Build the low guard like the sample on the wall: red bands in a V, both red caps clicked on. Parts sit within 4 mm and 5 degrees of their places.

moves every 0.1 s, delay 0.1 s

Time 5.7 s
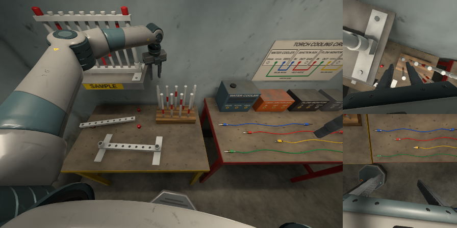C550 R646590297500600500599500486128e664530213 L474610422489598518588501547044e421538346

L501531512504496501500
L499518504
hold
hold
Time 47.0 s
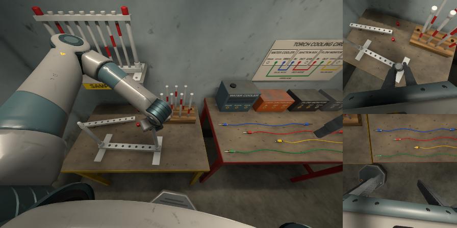C550 R646590297500600500599500486128e664529214 L474634338477590537586500552024e419541347

L499517498
L499524498
L499525498
L499522498e504516502
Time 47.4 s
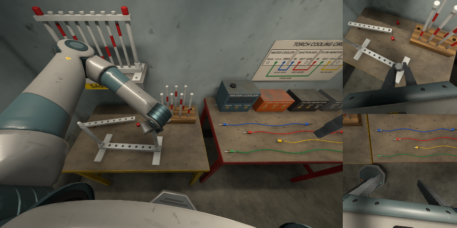C550 R646590297500600500599500486128e664529214 L474640338477590538586500551024e420545347

L499517498e505512501
L499512498
L499507498
L499503498
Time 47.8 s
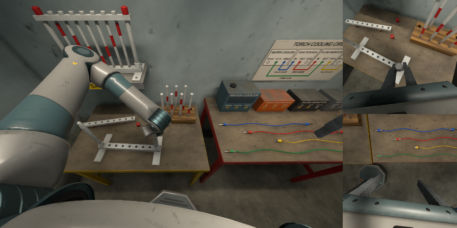C550 R646590297500600500599500486128e664529214 L474645337477590538586500552024e421549348

hold
hold
hold
L499500499500500500515
hold
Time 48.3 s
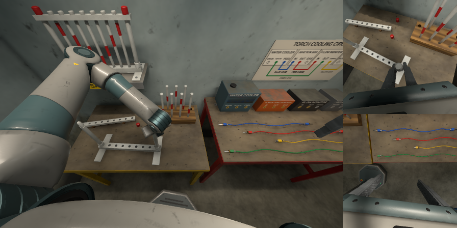C550 R646589297500600500599500486128e664529214 L474646337477590538586500552024e421550348

hold
hold
hold
hold
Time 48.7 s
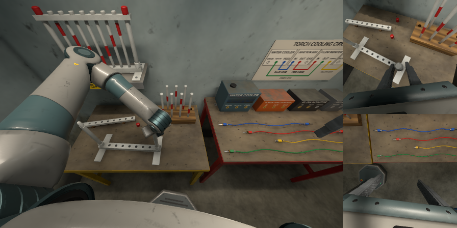C550 R646589297500600500599500486128e664529214 L474646337477590538586500551039e421550348

hold
hold
hold
L499493499
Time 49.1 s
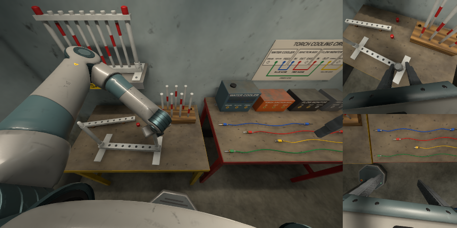C550 R646589297500600500599500486128e664529214 L474646337477590538586500552039e421550348

L499485499
L499470499
L499457499
L499445499
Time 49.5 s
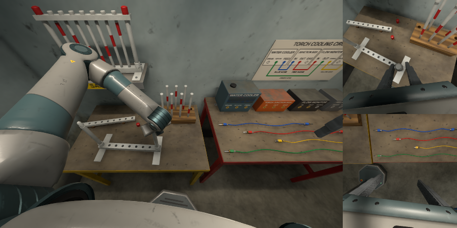C550 R646589297500600500599500486128e664529214 L474641337477590538586500551039e421547347

L497440500500499500503e489451492
L492443506500497500500e483453489
L484452515500494500500e474459486
L471465527500489500500
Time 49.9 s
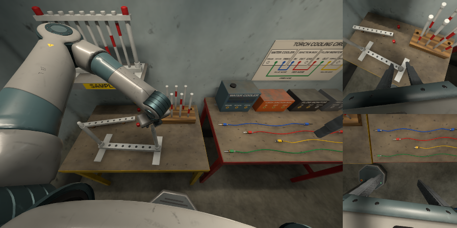C550 R646590297500600500599500486128e664529214 L473624338477590537585500553042e417534345

L459478538500484500505
L450492544500481500500
L445506545500480500503
L443520541501481501500
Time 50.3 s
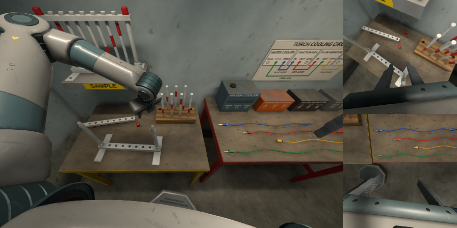C550 R646590297500600500599500486128e664529214 L462617350471590533575500566050e404527340

L443532535502482502500e467523489
L445542528503484503500
L447548523504485504505
L448552520504486504500
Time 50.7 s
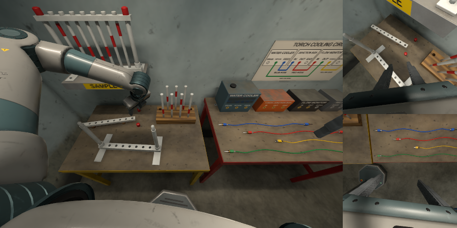C550 R646590297500600500599500486128e664530214 L445627361464589527561501579055e392534336

L448553519504486504503
L447552520503486504500
L446550520503485504500
L445548521503484504500e491528496
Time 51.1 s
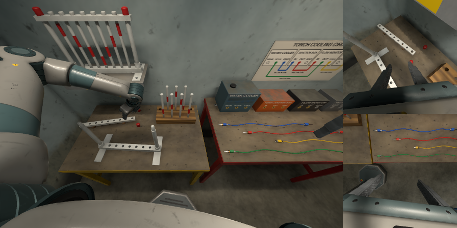C550 R646590297500600500599500486128e664530214 L427646369455586523546500589058e385547333

L442546521503484505504e493527496
L441544519504484507500e492536494
L439543516504485509500
L438542512504486510500
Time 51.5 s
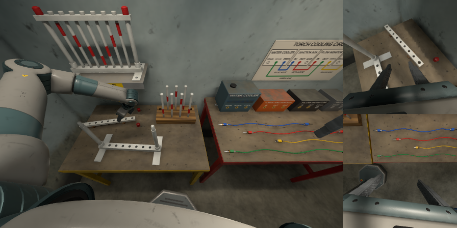C550 R646590297500600500599500486128e664530214 L411658374447583517532500595062e383553332

L436542510503487511500
L436541511503486509500
L438539515502485506500
L441537522501484501500
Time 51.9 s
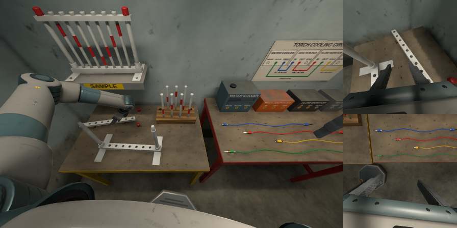C550 R646590297500600500599500486128e665530214 L392672378436576510516500599062e383565331

L445535529500483496500
L451532534501482492500
L456529536502483489500
L465526534502485488500
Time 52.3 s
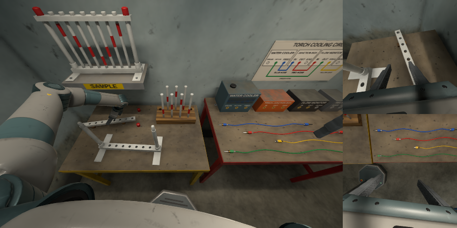C550 R646590297500600500599500486128e665530214 L375683387438578498497501600062e385574331

L473524529502488489500
L483521520502492492500
L492519511
L498513504
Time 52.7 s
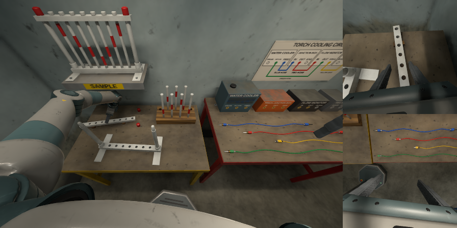C550 R646590297500600500599500486128e665530213 L366691396448585491484501599062e393583332

hold
hold
L500501500501500500500
L500500499
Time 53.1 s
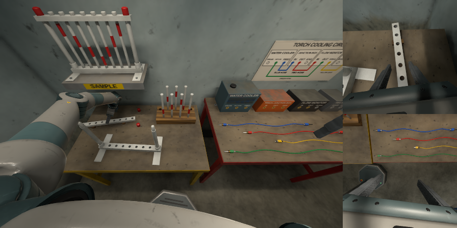C550 R646590297500600500599500486128e665530214 L366693397448585491483500599062e395587333

hold
L500499499
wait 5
L501499499
hold
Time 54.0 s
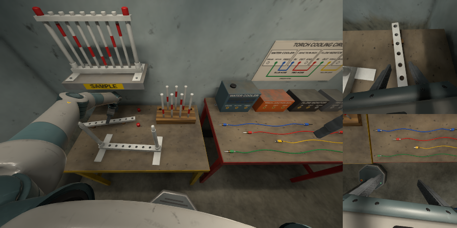C550 R646590297500600500599500486128e665530214 L366693397448585492483499599062e396587332

hold
hold
L498502499500500500496
L497506499500500500493
L494513499
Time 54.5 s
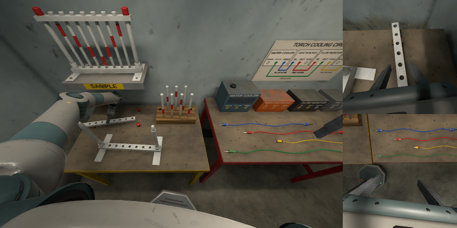C550 R646590297500600500599500486128e665530214 L366693397448585492483499599058e396587333

L492518499
L492521498
L492521498500500500497
L493518497
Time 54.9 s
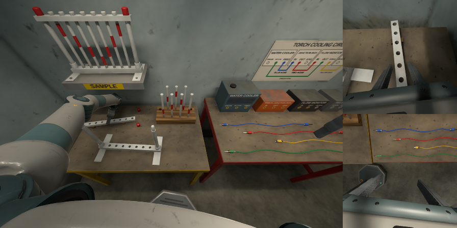C550 R646590297500600500599500486128e665530214 L364698397448585491483500599055e400592332

L494514498
L496508498
hold
hold
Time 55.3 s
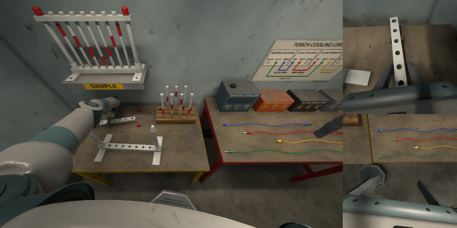C550 R646590297500600500599500486128e665530214 L362704397449585491483500598052e407600332

L499499498501501500460
L500499498500501500460
L499499498500500500465
L500499498500500500500
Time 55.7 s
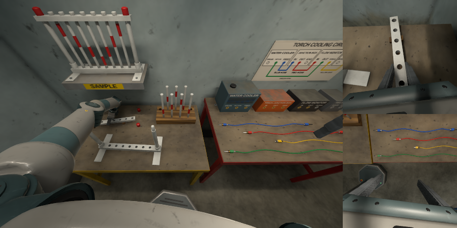C550 R646590297500600500599500486128e665530214 L362704397448585491483500599036e407600332

hold
hold
hold
hold
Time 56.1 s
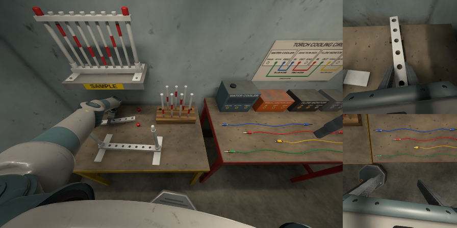C550 R646590297500600500599500486128e665530214 L362704397448585491483500599036e408600332

L500493498
L500486498
L500476497
L502468496
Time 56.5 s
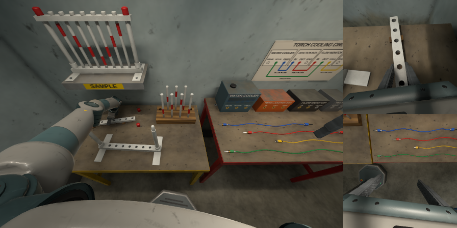C550 R646590297500600500599500486128e665530213 L362704396448585491483500599036e405598332

L508465487500501499500
L515468478500503499500
L523470467500504500500
L530470459500505500500
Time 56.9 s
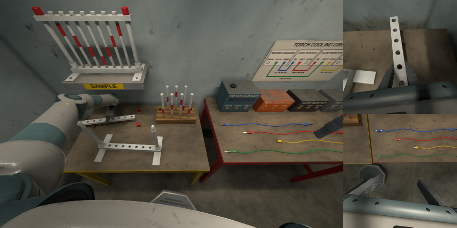C550 R646590297500600500599500486128e665530213 L364695394448585492485500599036e392586331

L536465455500505499500
L540458456499505499500e467462486
L541450460e475463490
L541443467499502500500e483464494
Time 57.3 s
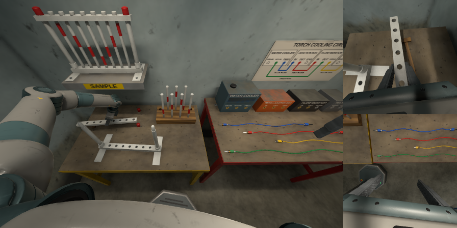C550 R646590297500600500599500486128e665530213 L374685381448585496491499600036e378574326

L540438471499501500500e487467495
L539436474e491467497
L538435475499502500500e491468496
L536434475e493469497
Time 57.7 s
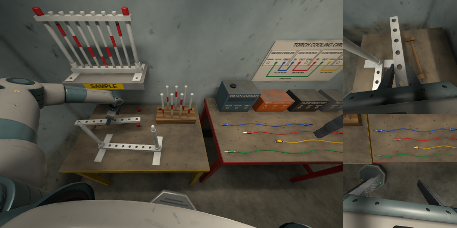C550 R646590297500600500599500486128e665530214 L388666371448585497493499600036e372560323

L534432476500503500500e495469498
L532430478e496468497
L531429478500503500500e498468498
L531431476499503500500e500470499
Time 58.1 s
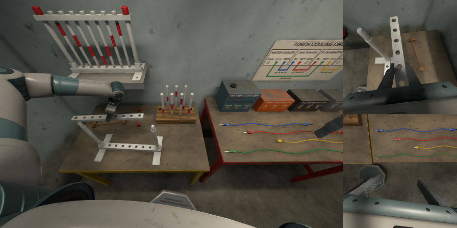C550 R646590297500600500599500486128e665529214 L397647365448585499496499600036e370552321

L534437470499504500500e504473502
L538447461499504500500e508477505
L542459454499505500500e514480510
L543471450499505500500e522477515
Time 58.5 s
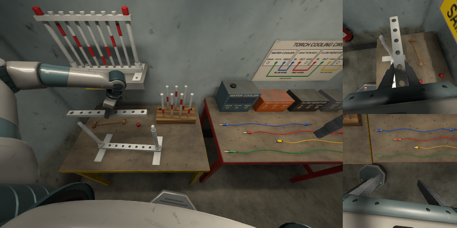C550 R646590297500600500599500486128e665530214 L408628356448586500499499600036e369544321

L539483453499505501500e524479518
L531494461e525486518
L521503472
L512509484499501500500
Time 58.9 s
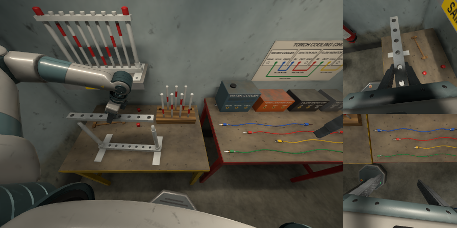C550 R646590297500600500599500486128e664530214 L420622342448585503504499600036e375538326

L505510492
L501507497
hold
hold
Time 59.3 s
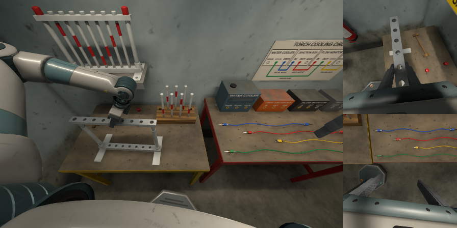C550 R646590297500600500599500486128e665529214 L423625338448585503505500600036e378539328

hold
hold
L500501500
L499504501501501501500
L499508501
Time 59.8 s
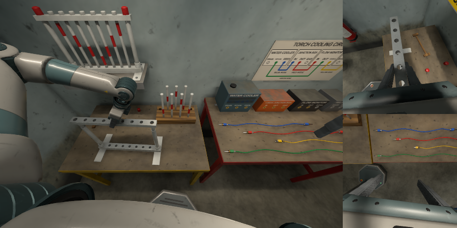C550 R646590297500600500599500486128e664529214 L423625338448585503505500600036e378539328

L499510500
L500512499500500500500
L500514498
L500517499
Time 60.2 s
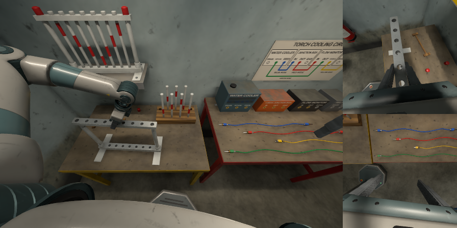C550 R646590297500600500599500486128e664529214 L423629339447585503506500600036e379541329

L500519499
L500519499
L499516499
L499510498
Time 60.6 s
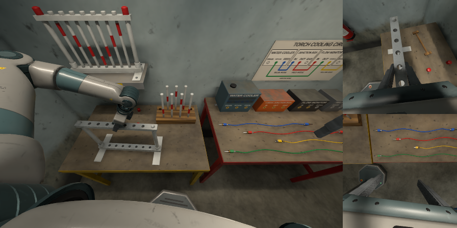C550 R646590297500600500599500486128e665529214 L423636339447585503506500600036e380545330

hold
L500500499
hold
hold
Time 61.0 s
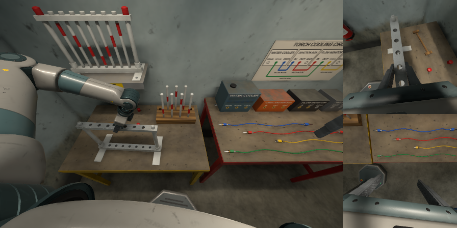C550 R646590297500600500599500486128e665530214 L423638339448585503506500600036e380547330

hold
L499498499
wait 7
L499500499500500500520
hold
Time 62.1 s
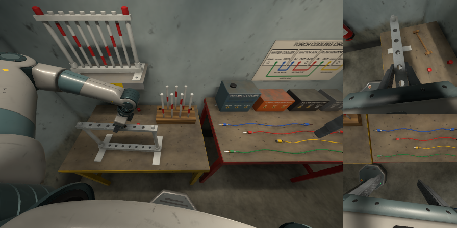C550 R646590297500600500599500486128e665529214 L423638339448585503506500600036e380547330

L500501499
L499502499
hold
hold
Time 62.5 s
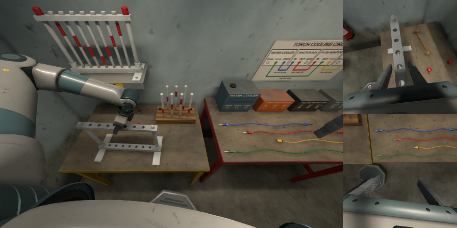C550 R646590297500600500599500486128e664530214 L423638339447585503506500600056e380547330

hold
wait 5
L500494499
L503488499
L507477499
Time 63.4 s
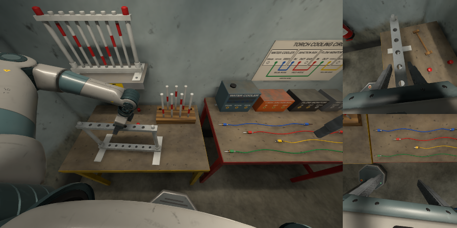C550 R646590297500600500599500486128e664529214 L423638339447585503506500600056e380547330

L510471500
L510471505500502501500
L508477514500505501500
L505485531500510503500
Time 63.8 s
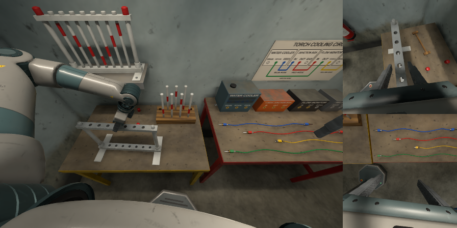C550 R646590297500600500599500486128e664529214 L425631339448585503506500600056e381543331

L502493547501514504500e513491508
L501501561501518505500e516495510
L500509569502521505500e516499510
L498519570502522504500e514505509
